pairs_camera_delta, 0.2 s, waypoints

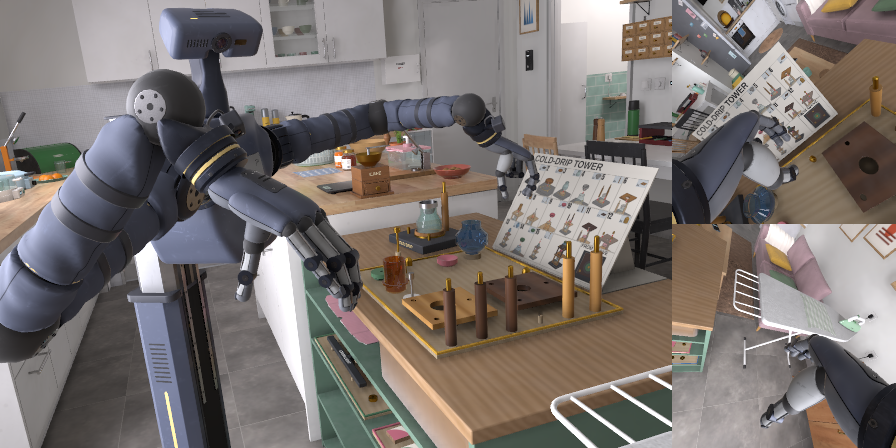R -41 69 557, 9 97 24, 96 -3 -26, 96, tips 15 -12 123, 21 106 124, 4 106 125, -13 107 122, -28 104 102. L 415 -74 1244, 9 96 26, -98 14 -16, 38, tips 15 -20 124, 24 -73 125, 7 -73 125, -10 -40 66, -22 -39 59. Base. Camera 496, -9 -97 -24

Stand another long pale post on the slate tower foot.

R: position x=+0 y=+0 z=+0 | L: position x=+9 y=+15 z=-50 rotation rx=+0.7 ry=+6.8 rz=+1.7 grip=+1 thumb thumb_x=+0 thumb_y=+0 thumb_z=+0 index index_x=+0 index_y=+0 index_z=+0 middle middle_x=+0 middle_y=+1 middle_z=+0 ring ring_x=+0 ring_y=+0 ring_z=+0 little little_x=+0 little_y=+0 little_z=-1 | base forward=+0 left=+0 turn_left=+0.0
